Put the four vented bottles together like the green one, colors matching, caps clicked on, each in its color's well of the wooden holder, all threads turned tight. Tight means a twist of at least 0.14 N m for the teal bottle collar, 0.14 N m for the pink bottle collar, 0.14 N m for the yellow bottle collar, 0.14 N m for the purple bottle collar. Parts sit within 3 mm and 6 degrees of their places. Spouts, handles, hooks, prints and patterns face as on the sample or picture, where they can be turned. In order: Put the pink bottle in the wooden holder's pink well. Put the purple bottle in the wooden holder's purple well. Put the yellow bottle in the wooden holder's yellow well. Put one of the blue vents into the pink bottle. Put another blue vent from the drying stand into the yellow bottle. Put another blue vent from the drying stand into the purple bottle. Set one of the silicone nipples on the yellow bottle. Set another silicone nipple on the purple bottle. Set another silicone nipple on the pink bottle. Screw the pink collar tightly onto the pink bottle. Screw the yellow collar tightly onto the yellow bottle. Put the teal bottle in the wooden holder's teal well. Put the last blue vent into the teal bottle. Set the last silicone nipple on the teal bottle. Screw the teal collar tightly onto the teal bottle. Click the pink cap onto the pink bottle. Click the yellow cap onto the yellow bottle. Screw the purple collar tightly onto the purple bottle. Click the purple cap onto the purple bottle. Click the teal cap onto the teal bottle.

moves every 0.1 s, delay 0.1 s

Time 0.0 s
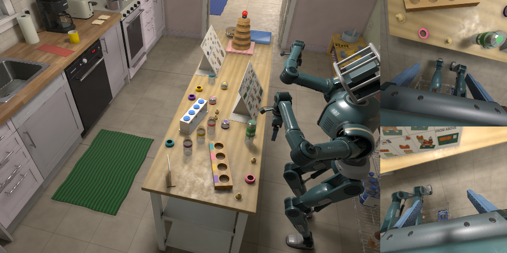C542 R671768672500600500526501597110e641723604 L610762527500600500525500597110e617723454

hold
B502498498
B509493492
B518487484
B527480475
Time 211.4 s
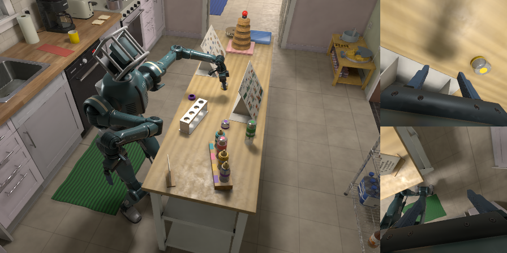C542 R419768464500600500457500410110e456744521 L566805698525597500500500600069e478741705

L505513552501485497500e503501500
L505512549501486498500e506501497
L505511544501487498500e509501496
L504508532501490498500e508501496
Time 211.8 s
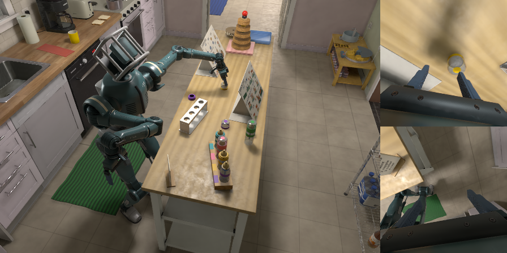C542 R419768464500600500457500410110e456744521 L568810719527596506479500598069e480741704

L502505521501494499500e506501496
L501502510e504501497
L501501503500499500500e501500498
Le500500499
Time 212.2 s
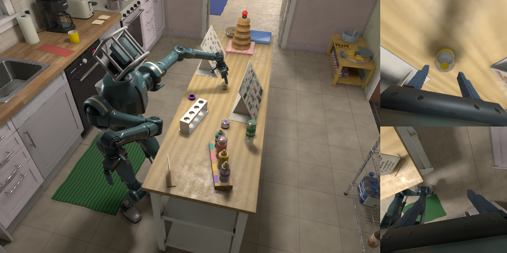C542 R419768464500600500457500410110e456744521 L569812725528596508474499597069e482742703

L500500500
hold
L500502500
L500512500
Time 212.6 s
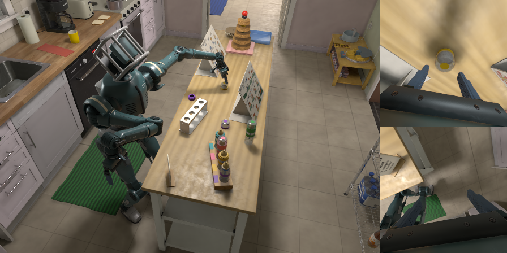C542 R419768464500600500457500410110e456744521 L569812725528596508474500596069e482742703

L500523500
L501527500
L500526500
L500519500
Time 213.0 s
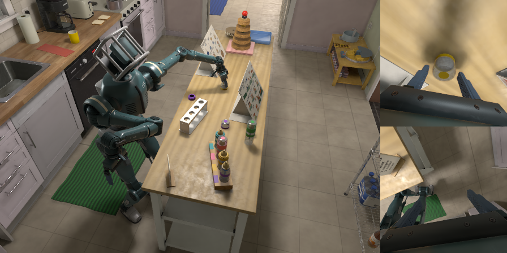C542 R419768464500600500457500410110e456744521 L569822725528596508474499596069e486742701

L500512500
L500506500
hold
hold
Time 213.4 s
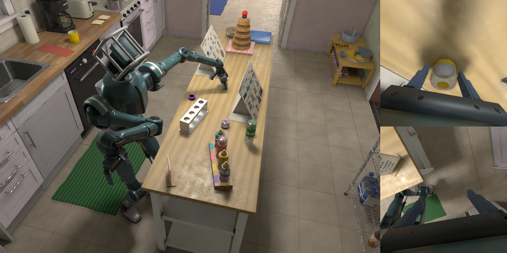C542 R419768464500600500457500410110e456744521 L569826725528596508474499596069e488743700

L500499500500500500482
hold
L500500500
hold
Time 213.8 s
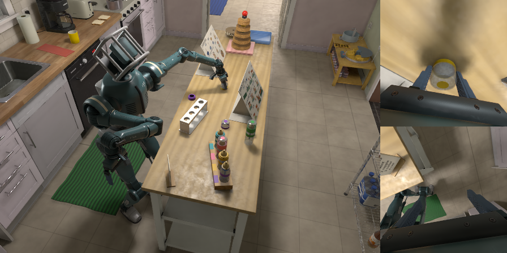C542 R419768464500600500457500410110e456744521 L569825725528596508474499596054e488743700

L500499499
L500490498
L499481494500501500500
L497477478500503500500
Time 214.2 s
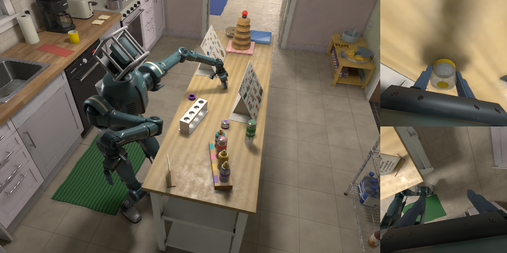C542 R419768464500600500457500410110e456744521 L568822724528596508474499597054e485742701

L496477462500504500500
L495479452500506500500e481498510
L494483449500506500500e486500507
L494485447500506500500e492500504
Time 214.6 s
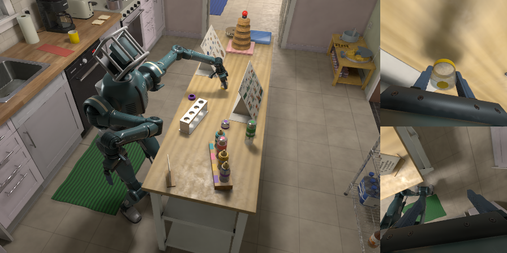C542 R419768464500600500457500410110e456745521 L566813705529596506482499598054e478741705

L495486447499507500500
L494487447499507500500
L494487447500506500500
L494487447500506500500
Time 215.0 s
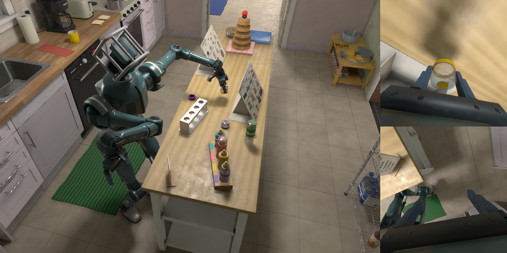C542 R419768464500600500457500410110e456744521 L563807682530595503491499600054e478740705

L494487447499507501500
L494486447499507501500
L494486448500507500500
L494486447500507500500
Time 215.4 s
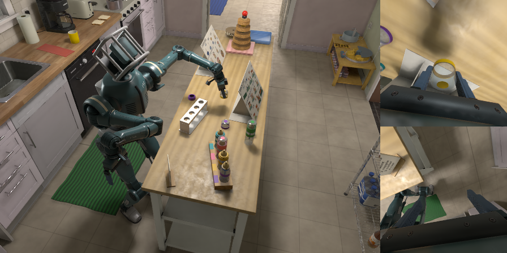C542 R419768464500600500457500410110e456744521 L560801659529596500501500600054e483740703

L494486447500506500500
L495486448499506500500
L495486448499506500500
L494486447500507500500
